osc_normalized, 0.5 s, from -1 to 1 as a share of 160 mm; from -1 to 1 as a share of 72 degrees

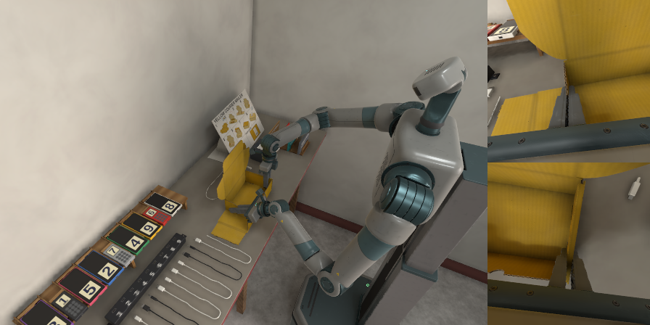R 591 -127 32, 0 0 -100, -1 -100 0, 8. L 671 100 26, 86 -4 -51, -5 -100 0, 2. Base. Camera 253 928 1096, 31 -70 -64, -91 -42 2

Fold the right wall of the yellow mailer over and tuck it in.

[-0.036, 0.050, -0.016, -0.004, -0.001, -0.030, 0.90, 0.002, 0.001, 0.000, 0.001, -0.001, 0.001, 1.00, 0.000, 0.000, 0.000]
